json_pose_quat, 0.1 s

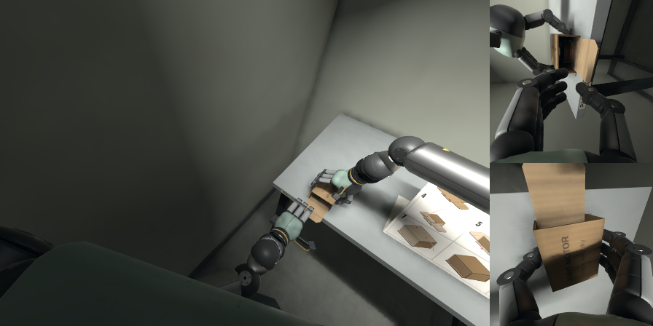R 582 -168 36, 14 29 -95, 40 86 32, 85, tips 0 -54 144, 23 49 146, 0 49 147, -23 49 146. L 475 -84 45, 86 -40 -33, -30 14 -94, 13, tips 0 16 144, 23 -14 146, 0 -14 146, -23 -14 146. Base. Camera 126 20 687, 60 18 -78, 28 -96 0
{"right": {"position": [0.582, -0.168, 0.036], "rotation": [0.036, 0.211, 0.964, 0.157], "gripper": 0.085, "thumb": [0.000, -0.054, 0.144], "index": [0.023, 0.049, 0.146], "middle": [0.000, 0.049, 0.147], "ring": [-0.023, 0.049, 0.146]}, "left": {"position": [0.475, -0.084, 0.045], "rotation": [0.311, -0.437, 0.688, -0.490], "gripper": 0.013, "thumb": [0.000, 0.016, 0.144], "index": [0.023, -0.014, 0.146], "middle": [0.000, -0.014, 0.146], "ring": [-0.023, -0.014, 0.146]}, "base": [0.000, 0.000, 0.000]}

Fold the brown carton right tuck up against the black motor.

{"right": {"position": [0.580, -0.168, 0.032], "rotation": [0.035, 0.210, 0.964, 0.158], "gripper": 0.071, "thumb": [0.000, -0.021, 0.141], "index": [0.023, 0.033, 0.146], "middle": [0.000, 0.032, 0.146], "ring": [-0.023, 0.032, 0.146]}, "left": {"position": [0.470, -0.088, 0.041], "rotation": [0.318, -0.432, 0.679, -0.502], "thumb": [0.000, 0.015, 0.144], "ring": [-0.023, -0.013, 0.146]}}
